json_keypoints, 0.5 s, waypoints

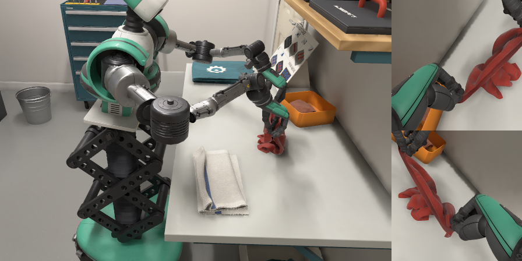R 545 -149 925, -1 1 -100, 95 32 -1, 0, tips 13 42 123, 21 49 125, 2 47 124, -13 46 122, -28 49 109. L 577 64 927, 0 0 -100, -91 41 0, 0, tips 13 -40 123, 22 -49 125, 5 -50 126, -13 -47 121, -28 -49 109. Base. Camera 340 -1173 1520, -5 86 -51, 100 7 2
{"right": {"points": [546.4, -150.3, 1044.8, 535.4, -152.4, 924.9, 554.3, -145.9, 924.7], "thumb": [13.4, 42.2, 123.2], "index": [21.2, 49.0, 125.2], "middle": [2.4, 47.2, 123.7], "ring": [-12.6, 46.4, 121.9], "little": [-28.0, 48.8, 109.1]}, "left": {"points": [576.9, 63.7, 1047.0, 568.0, 68.0, 927.0, 586.2, 59.7, 927.0], "thumb": [13.0, -40.2, 123.3], "index": [22.0, -48.5, 125.1], "middle": [4.7, -50.1, 125.6], "ring": [-12.8, -46.8, 121.5], "little": [-27.5, -49.1, 109.2]}, "base": [0.0, 0.0, 0.000]}

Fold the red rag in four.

{"right": {"points": [545.9, -149.2, 1055.4, 534.9, -151.4, 935.5, 554.0, -144.9, 935.3], "thumb": [21.7, 80.7, 98.5], "index": [18.2, 25.2, 112.3], "middle": [4.8, 38.8, 118.8], "little": [-27.9, 48.7, 109.1]}, "left": {"points": [573.9, 67.3, 1057.7, 564.9, 71.7, 937.7, 583.1, 63.4, 937.8], "thumb": [21.0, -79.2, 99.5], "index": [17.4, -24.0, 111.2], "middle": [5.2, -36.9, 118.0], "little": [-27.7, -49.4, 109.2]}, "base": [-0.2, -0.3, 0.000]}
